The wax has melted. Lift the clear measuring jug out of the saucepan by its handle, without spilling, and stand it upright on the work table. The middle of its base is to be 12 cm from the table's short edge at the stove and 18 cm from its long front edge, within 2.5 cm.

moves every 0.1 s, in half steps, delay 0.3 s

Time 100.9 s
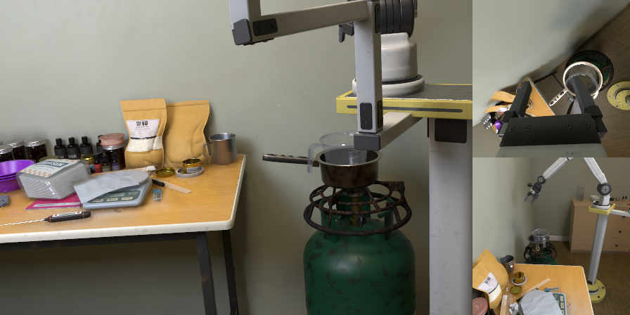C517 R581552677499584554573538442068

hold
R498502499498502499500
R497504497495504496500
R494510492490506493500
R489516488484510489500
R485520485482514484500
R483524480481518480500
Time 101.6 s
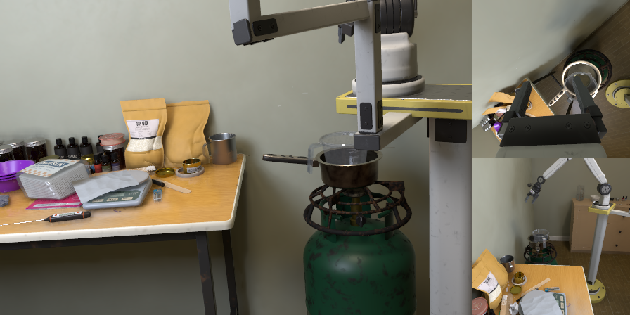C517 R581553676503587550572533439068

R477530477481520478500
R474534476484522477474
R469540470486522475500
R460546466489522474500
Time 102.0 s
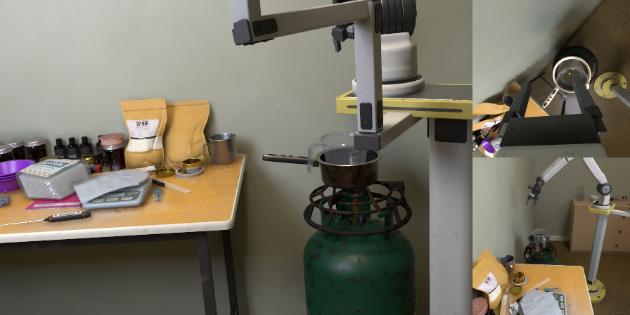C517 R577558672520591536567514427068

R451554461495520476500
R443560459498518479500
R438566455502518484500
R436568455505516491500
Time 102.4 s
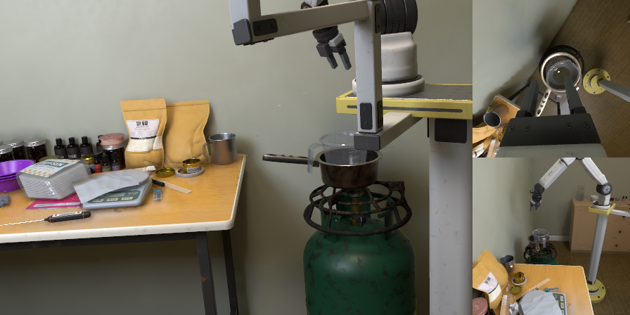C517 R568568665542587524555496417042

R435568457507514496500
R435568457508514500500
R437572457508516502500
R443574461505518504500
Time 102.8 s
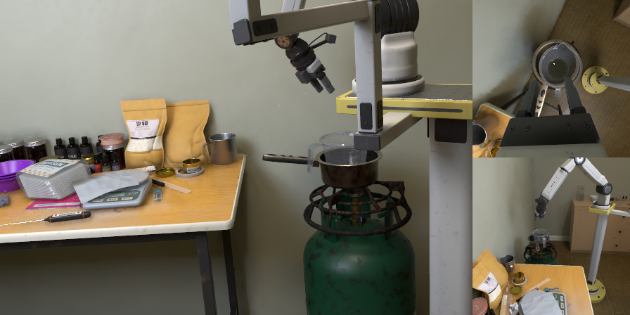C517 R556581656552583521546494411042

R457570469503516503500
R473562478503514503500
R487546488501510502500
R497530495499506502500
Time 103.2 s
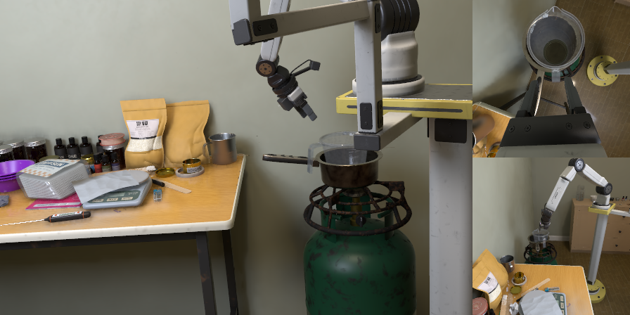C517 R542598647553582518534499406042

R500518500
R502510501
R502504501
hold
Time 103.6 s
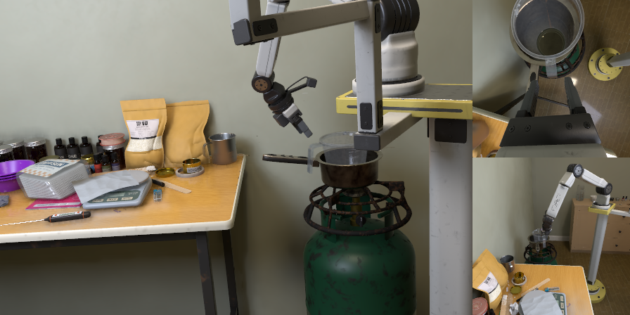C517 R541605645553583516529500404042

hold
R500502500
R503512503
R507526504
R512546503
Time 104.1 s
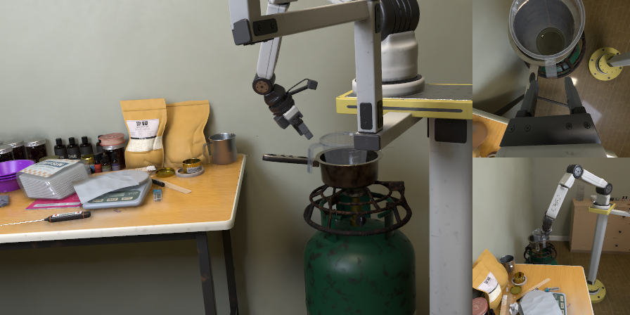C517 R541606645553583516529500404042

R515560504
R517564505
R515558504
R512542503
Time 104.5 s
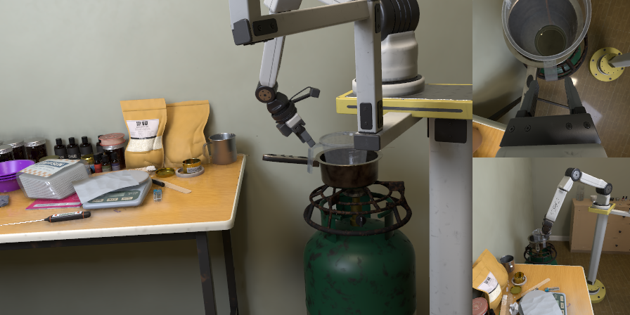C517 R543614646553583516529500404042

R508526502
R504516501
R501508502
hold
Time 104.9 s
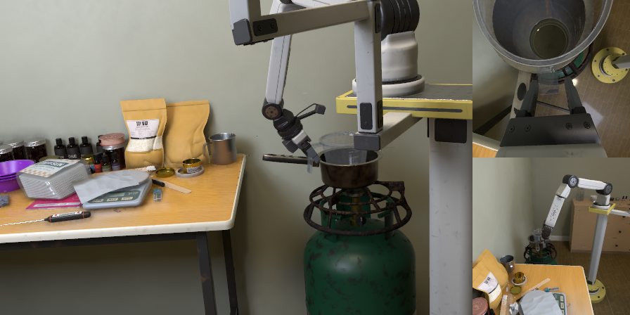C517 R546625647553583516529500404042

hold
R501500498500500500460
R501500498500500500460
R500500500500500500470
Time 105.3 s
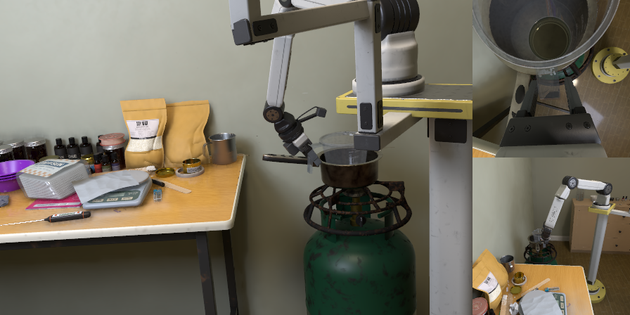C517 R546626647553583516529500404042

hold
hold
hold
hold
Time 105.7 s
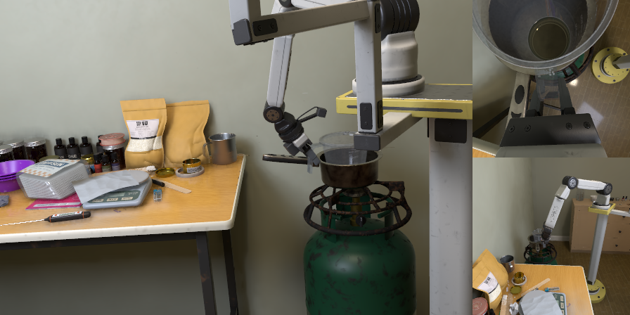C517 R546626647553583516529500404022

hold
R500496500
R500488500
R500472500
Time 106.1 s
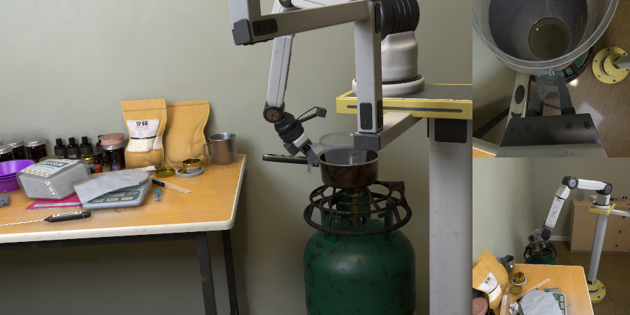C517 R546626647553583516529500404022

R500454500
R500436500
R499424502
R500420500
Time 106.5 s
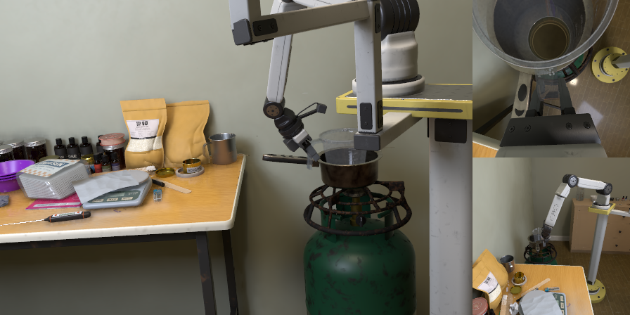C517 R546621647553583516529500404022

R500424500
R500440500501500498500
R500460500
R500476500
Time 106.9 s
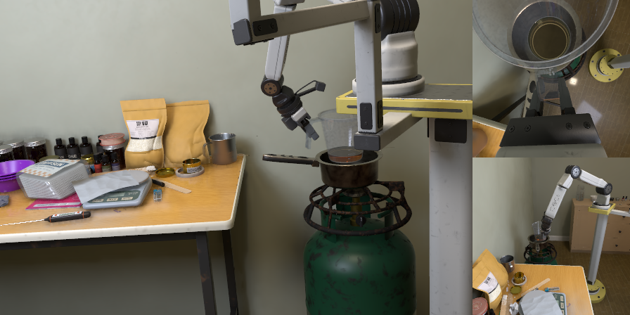C517 R546606647553583516529500404022

R499486502
R500494500501500498500
hold
hold
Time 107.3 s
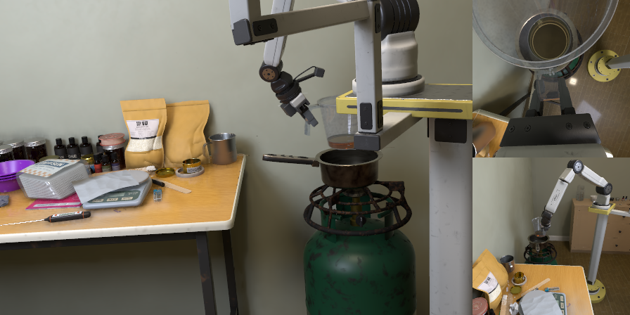C517 R546598647553583516529500404022

R500500500501500498500
hold
R498500499
R489498495501496498500
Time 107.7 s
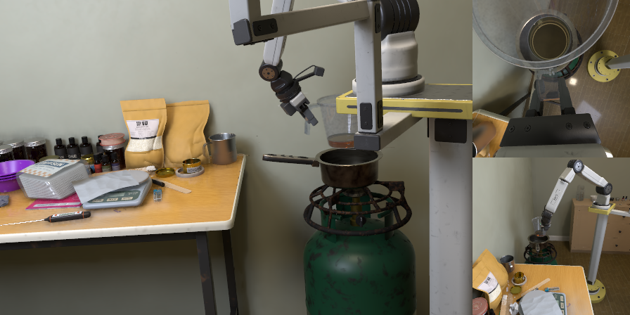C517 R546598647553583516529500404022

R474498488501492498500
R451498476501484498500
R429496463501478498500
R415496457500472500500
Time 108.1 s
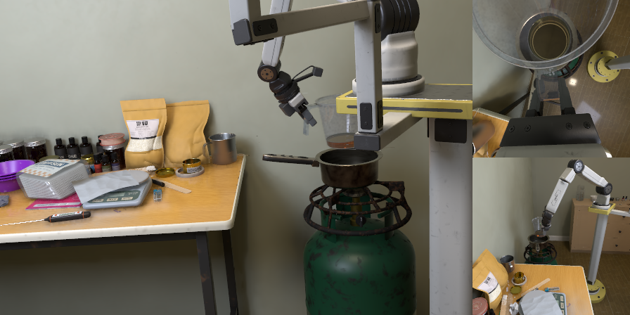C517 R544598646553583518532500405022

R407496455500470500500
R404496452501470498500
R402496451501470498500
R402498451500468500500
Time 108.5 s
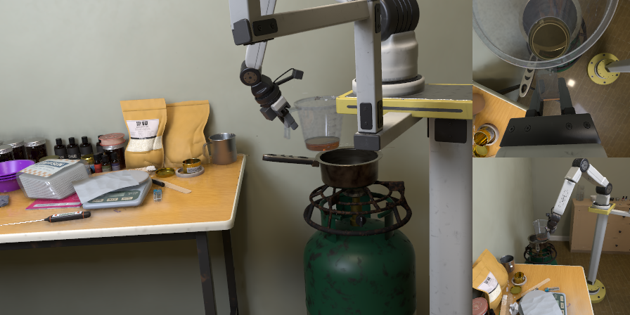C517 R526597637548583528550500413022

R404496452500468500500
R404496452501470498500
R402496451501470498500
R402498451500470500500
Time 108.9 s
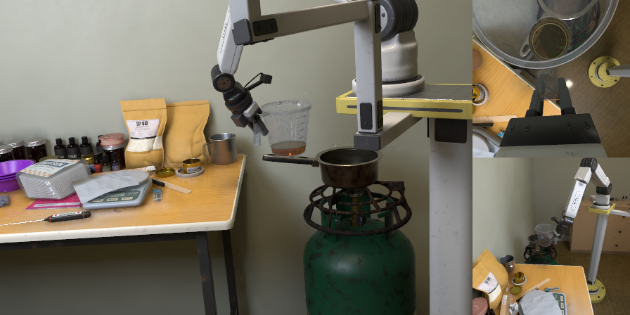C517 R505597626541583538569500427022

R404500452500468500500
R404506452500468500500
R404514452500470500500
R406528452502470501500
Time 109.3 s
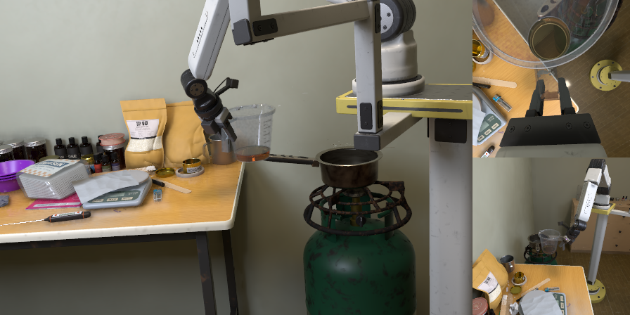C517 R486597617532583546582500443022

R411540456502468501500
R427556463501470498500
R448566472501474498500
R471560485
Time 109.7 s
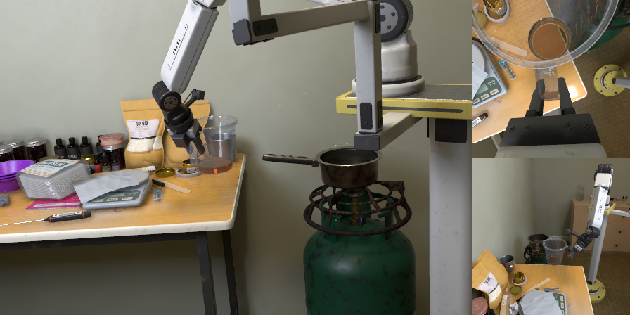C517 R463603605519583553594500467022

R487544494502496501500
R496528499
R500518500
R500510500
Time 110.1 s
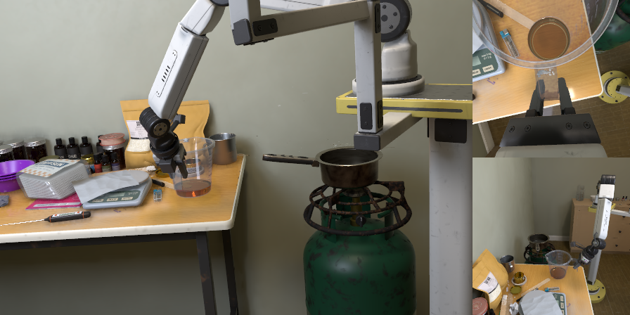C517 R455615601513583554598499478022

R500506500
hold
R502502501
hold
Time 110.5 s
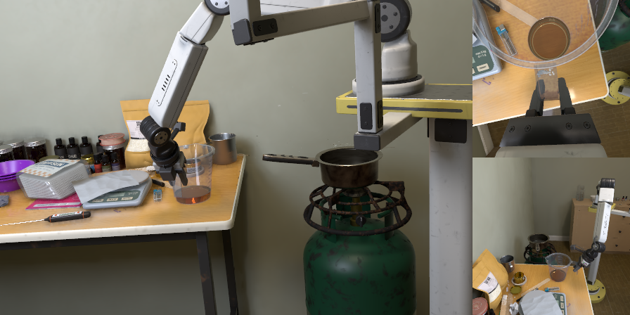C517 R455618601513583555598499478022

hold
R502502501498500501524
hold
R500504500500500500500
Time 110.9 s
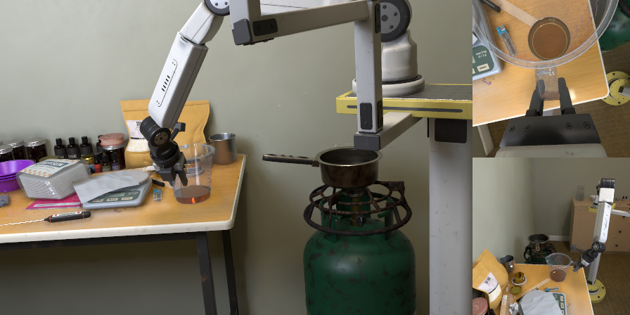C517 R455618601513582555598500478022

hold
R499494498500500500522
R498482493
R496464484
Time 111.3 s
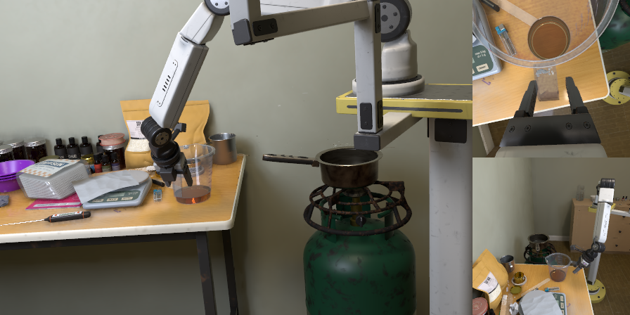C517 R455618601512583555598500478046

R495442474
R493424465
R492414462
R492420464
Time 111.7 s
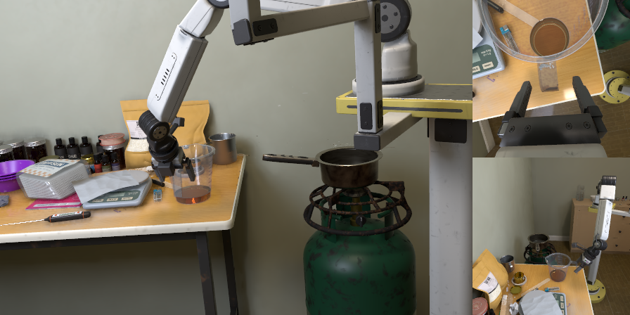C517 R454611598512583555598500478068

R493436473
R495458480
R499476489
R499490496
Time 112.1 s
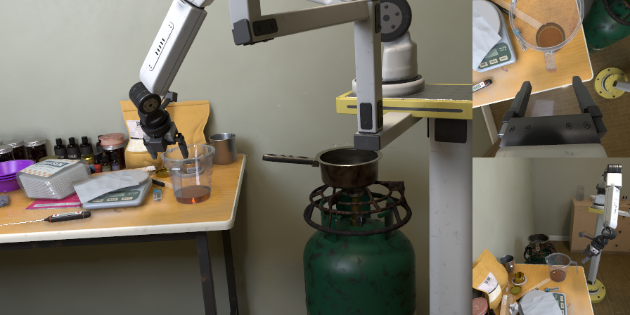C517 R453594591512583555598500478068

hold
R500500500
hold
hold
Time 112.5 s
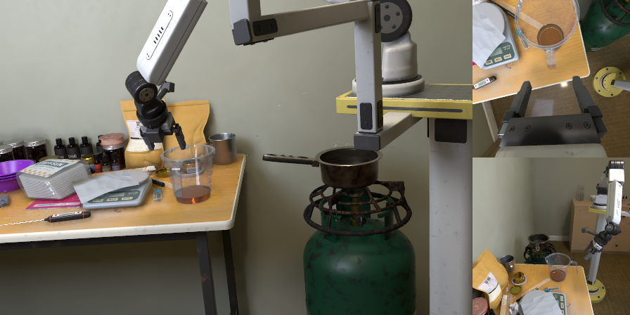C517 R452591589512583555598500478068

hold
hold
hold
hold
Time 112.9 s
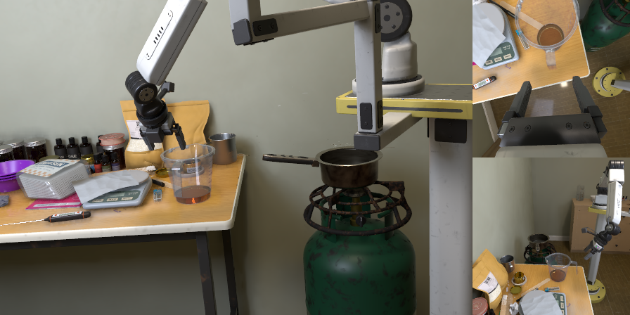C517 R452591589512583555598500478068

hold
hold
hold
hold
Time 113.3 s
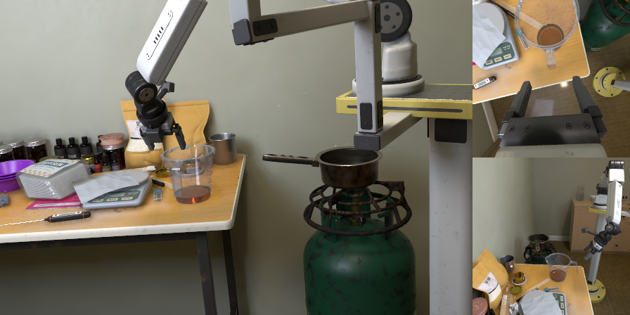C517 R452591589512583555598500478068

hold
hold
hold
hold
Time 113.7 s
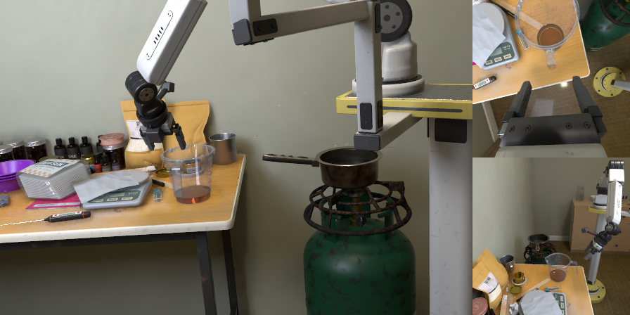C517 R452591589512583555598500478068

hold
hold
hold
hold
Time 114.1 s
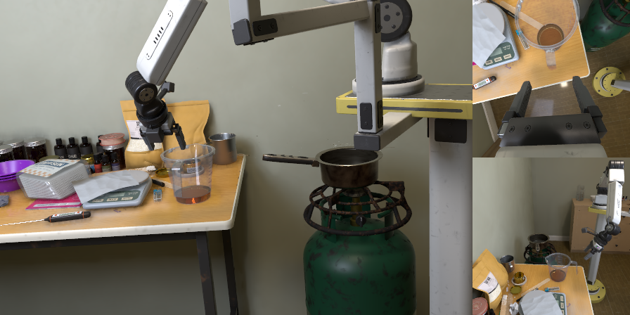C517 R452591589512583555598500478068

done
